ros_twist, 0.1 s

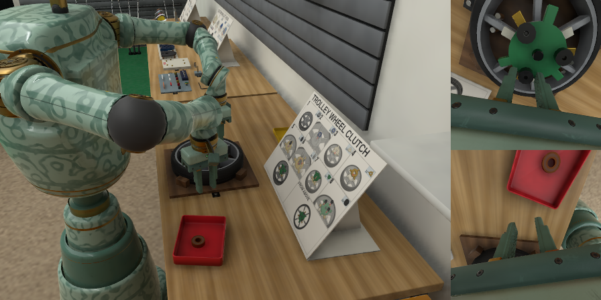R 400 -128 101, 0 0 -100, -82 -57 0, 30. L 410 131 103, 1 0 -100, -53 85 0, 30. Base. Camera 504 -908 679, -6 86 -51, 100 6 -1

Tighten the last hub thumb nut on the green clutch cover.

right_twist: {linear: {x: 0.000, y: 0.000, z: 0.000}, angular: {x: 0.00, y: 0.00, z: 0.00}}
right_gripper: {position: 0.030}
left_twist: {linear: {x: 0.000, y: -0.001, z: 0.000}, angular: {x: 0.05, y: 0.01, z: 0.05}}
left_gripper: {position: 0.030}
cmd_vel: {linear: {x: 0.000, y: 0.000}, angular: {z: 0.00}}
